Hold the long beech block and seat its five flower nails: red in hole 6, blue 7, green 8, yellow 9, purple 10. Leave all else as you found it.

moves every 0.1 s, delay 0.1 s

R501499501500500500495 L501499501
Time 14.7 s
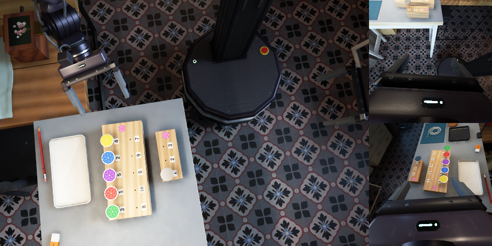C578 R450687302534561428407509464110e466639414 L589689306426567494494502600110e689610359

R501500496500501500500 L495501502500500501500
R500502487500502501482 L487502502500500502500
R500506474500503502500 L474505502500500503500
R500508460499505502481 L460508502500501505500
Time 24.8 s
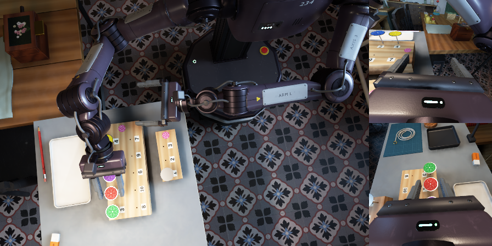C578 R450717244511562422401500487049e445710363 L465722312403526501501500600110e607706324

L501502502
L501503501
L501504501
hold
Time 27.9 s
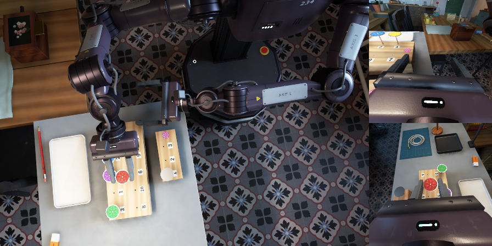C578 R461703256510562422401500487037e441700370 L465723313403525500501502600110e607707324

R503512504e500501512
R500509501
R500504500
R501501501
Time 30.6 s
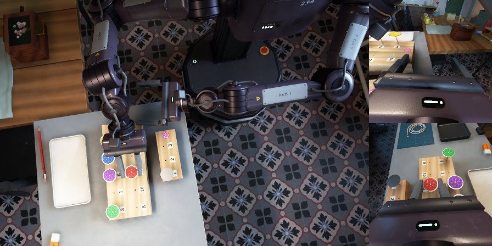C578 R464717259511561422401500487037e443705379 L465723313403525500501502600110e607707324

R501498500
hold
hold
hold
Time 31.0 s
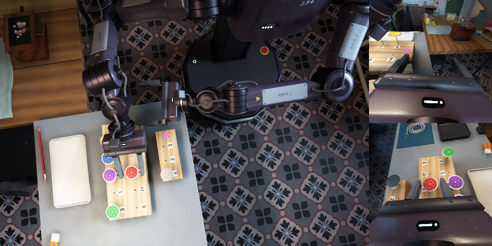C578 R464718259511562422401500487049e443705379 L465723313403525500501502600110e607707324

R500488501 L501505501
R498477503
R485476511499500500500
R470482520497500500500e504506516
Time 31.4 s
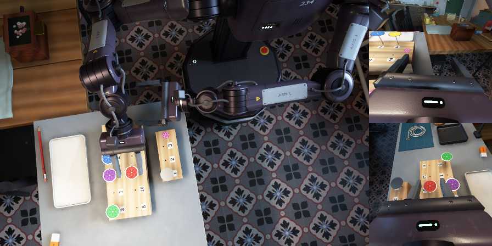C578 R463711259511561422401500486049e442704377 L465723313403525500501502600110e607707324

R462496524496500499500e508509527
R464510522497500500500e511513527
R479517513
R494519504
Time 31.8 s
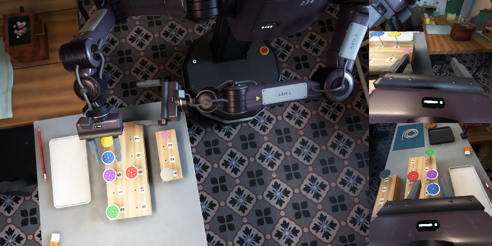C578 R448711268511558419401500487049e446708387 L465723313403525500501502600110e607707324

R501514500500500500500
R501507501
hold
hold
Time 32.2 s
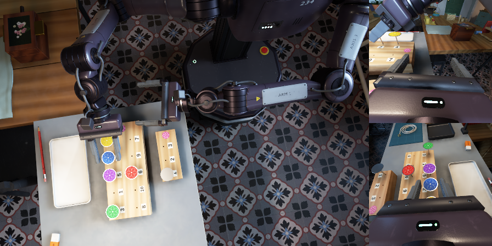C578 R447717269511558419401500486049e448711390 L465723313403525500501502600110e607707324

R501499501
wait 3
R501499501500500500460
R501499500500500500460
R501499500500500500460
R500499500500500500460
R500499501499500500490
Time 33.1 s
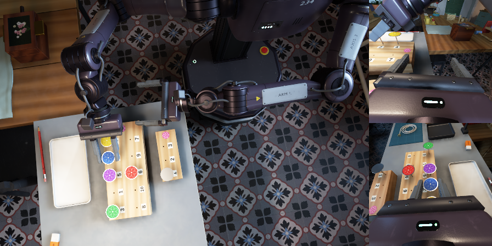C578 R447717269511558419401500487037e448711390 L465723313403525500501502600110e607707324

R500499501499500500490
R500499501500500500490
hold
hold
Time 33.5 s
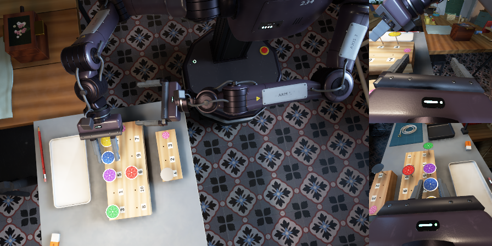C578 R447717269511557419401500486037e448711390 L465723313403525500501502600110e607707324

hold
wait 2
R501493501
R501487501
R501483500
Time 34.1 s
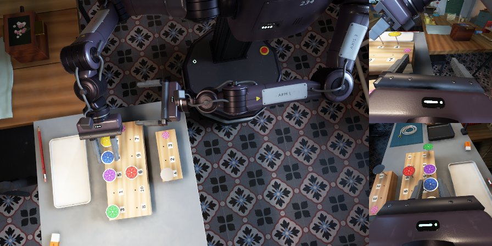C578 R447715269511558419401500487037e448711389 L465723313403525500501502600110e607707324

R501481500
R500481501
R501482502
R507482508e495489503
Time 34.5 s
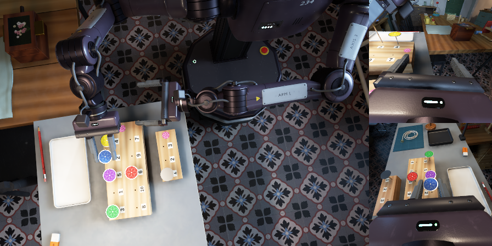C578 R447709269511558419401500486037e445708386 L465723313403525500501502600110e607707324

R515483516e498491510
R522488524e503497517
R526495528e507501523
R524505526e510507522
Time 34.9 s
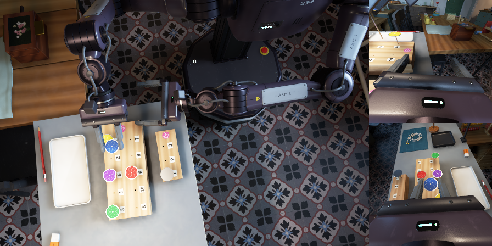C578 R454702277511558419401500487037e445705390 L465723313403525500501502600110e607707324

R518511519 L501506501
R510514510 L501506500
R504513503
R501509501
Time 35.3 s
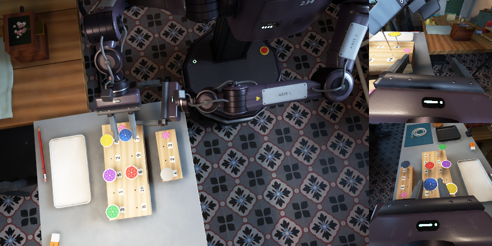C578 R461707283511558419401500487037e450709398 L465723313403525500501502600110e607707324

R500504501
R500501501
hold
L502507501
hold
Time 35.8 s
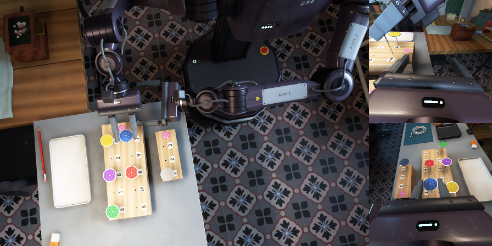C578 R460709283511558419401500487037e451710400 L465723313403524500501502600110e607707324

hold
R501500500
R501501500
R500503500 L501506501
R500504501
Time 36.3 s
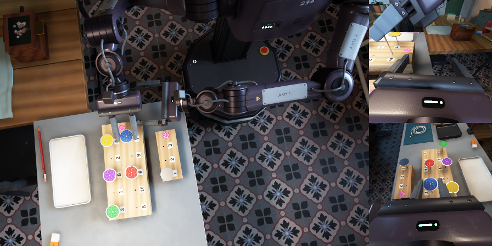C578 R461709283511558419401500486037e451710400 L465723313403524500501502600110e607707324

hold
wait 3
R501500501 L502505501
hold
hold
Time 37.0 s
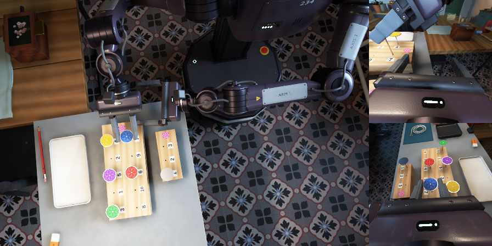C578 R461711283511558419401500486037e452711400 L465723313403525500501502600110e607707324

hold
R500505501
R500510501
R500512501
R500512501
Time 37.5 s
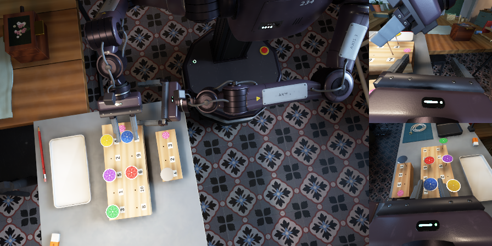C578 R461713283511558419401500486037e453712401 L465723313403525500501502600110e607707324

R500509501
R500506501
hold
hold
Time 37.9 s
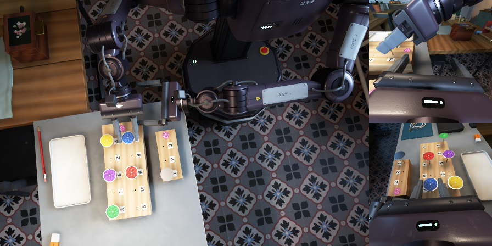C578 R460717283511557419401500486037e455714403 L465723313403525500501502600110e607707324

hold
R501501501500500500512
hold
hold
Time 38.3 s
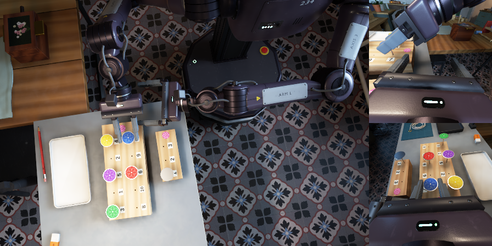C578 R460717283511557418401500486037e455714404 L465723313403525500501502600110e607707324

hold
R500499500
hold
hold
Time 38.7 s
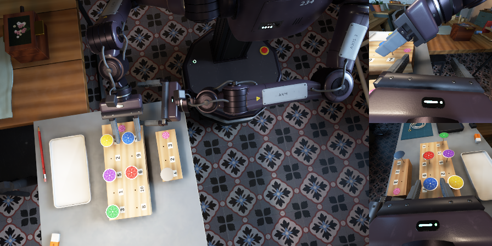C578 R460718283511557419401500486049e455714403 L465723313403525500501502600110e607707324

hold
R501488501
R500477499
R499479489501500501500
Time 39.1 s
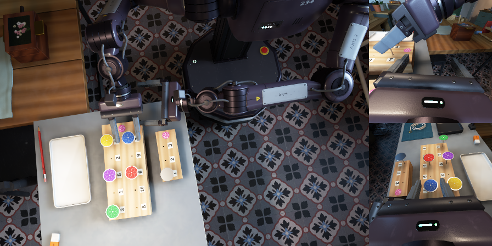C578 R460714283511557419401500486049e454713403 L465723313403525500501502600110e607707324

R497486478
R495491469501500500500 L501505500
R494494463501500500500
R494496458
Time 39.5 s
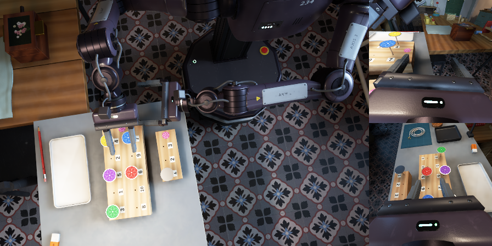C578 R459709272511559420401500486049e446706392 L465723313403525500501502600110e607707324

R493497454501500500500e484470465
R492499452
R493501453501501501500
R493502457
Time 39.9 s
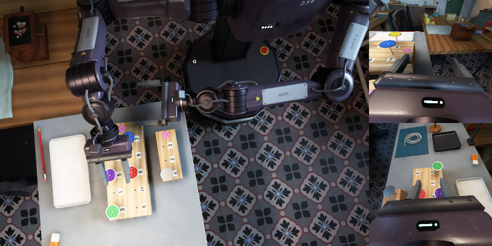C578 R456708253512560421401501486049e439694376 L465723313403525500501502600110e607707324

R494503461501500500500
R495506467
R496509474
R497515487
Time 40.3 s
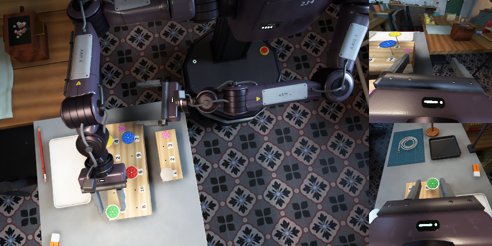C578 R453711234511562422401500486049e438682362 L465723312403525500501502600110e607707324

R499518498
R500513502
R501506502
R501502501
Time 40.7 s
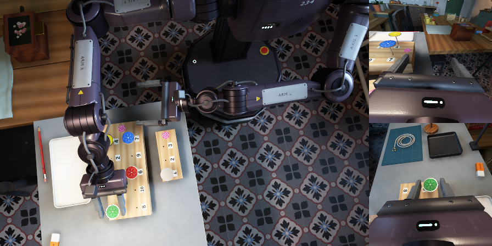C578 R452717232511562422401500486049e438681360 L465723313403525500501502600110e607707324

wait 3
R501499501500500500460
R501498501500500500460
R501498501500500501460
hold
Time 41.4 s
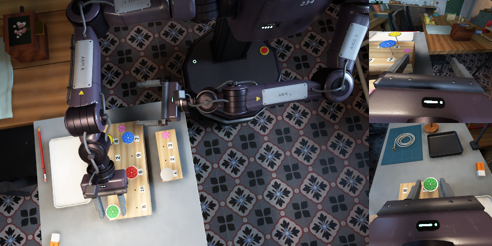C578 R452717232511562422401500486049e438681360 L465723313403525500501502600110e607707324

R500499501500500500500
R500499501500500500460
hold
R501499501500500500500
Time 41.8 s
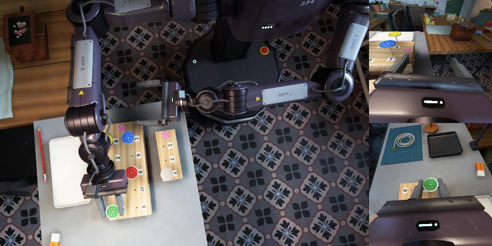C578 R452717232510562422401500486037e438681360 L465723313403525500501502600110e607707324

hold
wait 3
R500493501
R500487501
R501483501
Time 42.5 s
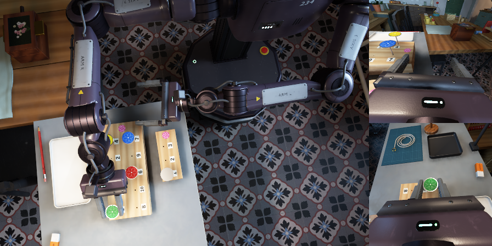C578 R452716232511562422401500486037e438680360 L465723313403525500501502600110e607707324

R501481501
R501481501
R503481501
R515480503
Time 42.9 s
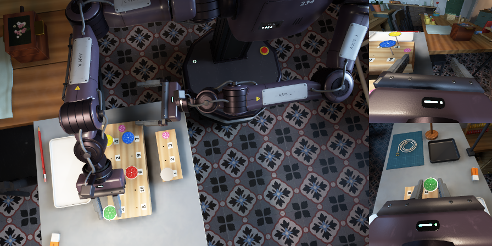C578 R452708232511562422401500486037e438679359 L465723313403525500501502600110e607707324

R528482505
R535494505500500500500
R533508505
R520514503500500499500
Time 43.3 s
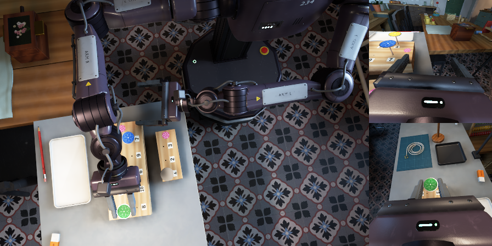C578 R464704233510562422401500487037e438678357 L465723313403525500501502600110e607707324

R506513502
R501509502
R501505501
hold
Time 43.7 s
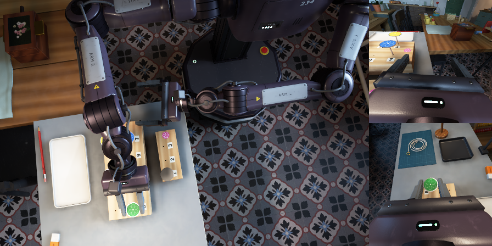C578 R467709234511562422401501487037e438679358 L465723313403525500501502600110e607707324

R500499501
hold
L501506501
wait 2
R500500501
R500502501
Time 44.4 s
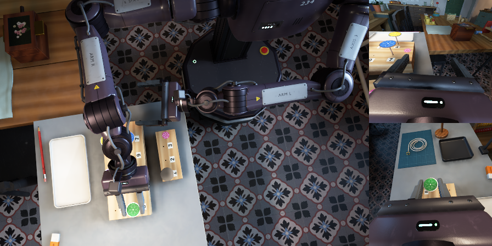C578 R467709234511562422401501487037e438679358 L465723313403525500501502600110e607707324

R501504501
R501503501
hold
hold
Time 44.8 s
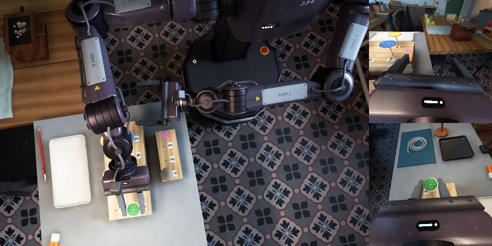C578 R467710234511562422401501487037e438679358 L465723313403524500501502600110e607707324

hold
R501504501
R501510501
R501513501
R500512501
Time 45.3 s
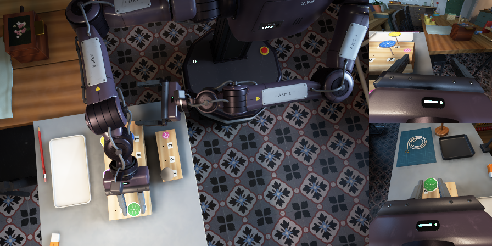C578 R467713234511562422401500487037e438679359 L465723313403524500501502600110e607707324

R500509501
R500506501
hold
hold
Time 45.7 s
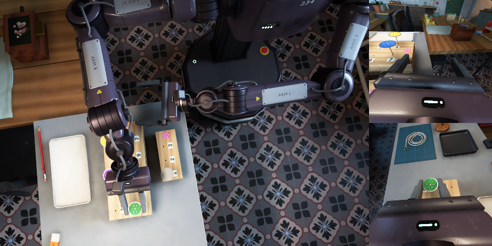C578 R467717234511562422401501486037e438680359 L465723313403524500501502600110e607707324

R500500501500500500512
hold
hold
hold
hold
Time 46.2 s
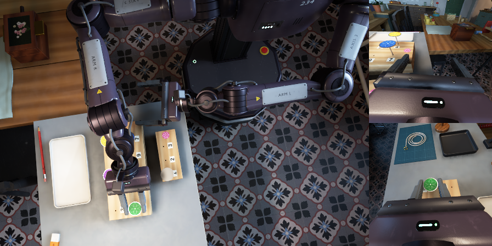C578 R467717234511561422401501486039e438680360 L465723313403524500501502600110e607707324

hold
R501499501
hold
hold
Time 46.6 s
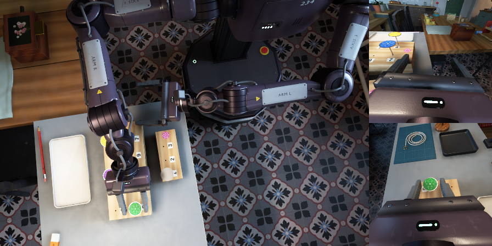C578 R467718234511562422401501486049e438680360 L465723313403524500501502600110e607707324

R501487501
R500477503
R496479511
R491486521
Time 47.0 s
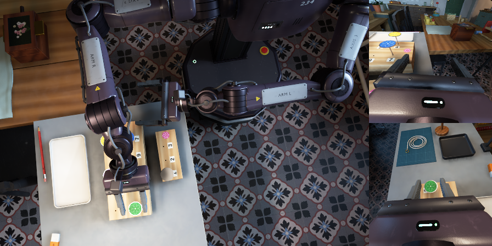C578 R467712235511562422401501486049e438680359 L465723313403524500501502600110e607707324

R487491530499500500500
R484494536e502527528
R481496541499500500500e505529533
R480497544499500500500e508530535 L502505501
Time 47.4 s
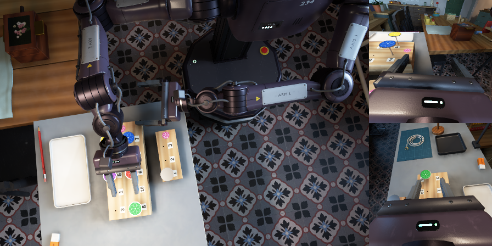C578 R462708246511561421401501487049e438690369 L465723313403524500501502600110e607707324

R480499546499500500500
R480501546499500500500
R481502542499500500500
R484503537499499500500
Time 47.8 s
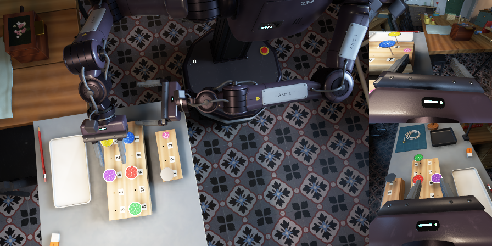C578 R451708269511559420401500487049e443704385 L465723313403525500501502600110e607707324

R486506531e513511527
R489510525499500500500e512506525
R494515515
R499517505
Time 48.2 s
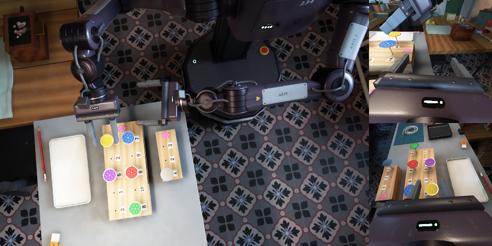C578 R445712281511557419401500487049e450711397 L465723313403525500501502600110e607707324

R501513500
R501507500
R500502501
hold
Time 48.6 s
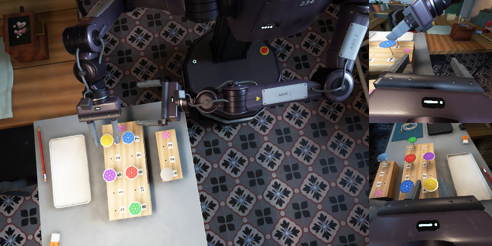C578 R445717281511557419401500486049e453713400 L465723313403525500501502600110e607707324

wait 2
R501499501500500500460
R500500501500500500460
R500500501500500500460
R501499501500500500460
R501499501500500500490
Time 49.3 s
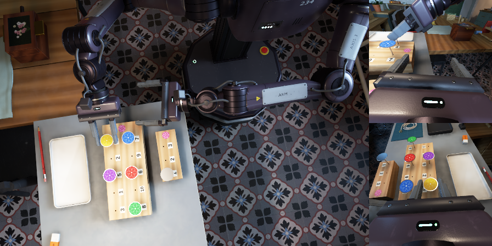C578 R445717281511557419401500487039e453713400 L465723313403525500501502600110e607707324

R501499501500500500490
R501499501500500500490
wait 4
R501493501
R501487501
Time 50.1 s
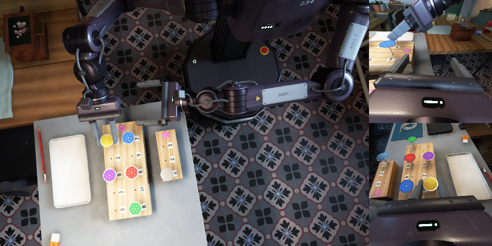C578 R445717281511558419401500487037e453713400 L465723313403525500501502600110e607707324

R501483501
R500481501
R500481501
R502482499e492487496
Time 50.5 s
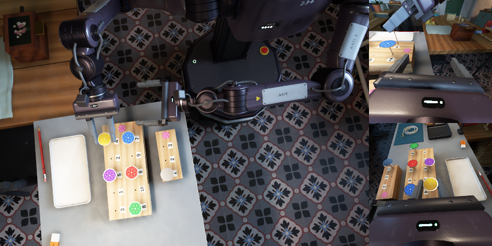C578 R445710281511558419401500487037e450711397 L465723313403525500501502600110e607707324

R509482495e491486495
R518483491
R528488485
R533495481
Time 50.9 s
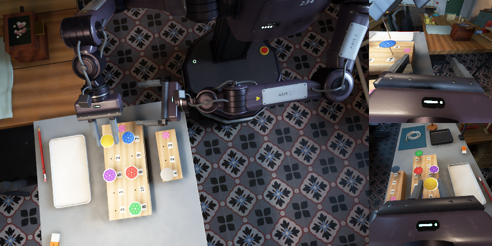C578 R449703279511558419401500487037e447706394 L465723313403525500501502600110e607707324

R530504483
R523511488
R512513495
R504512499
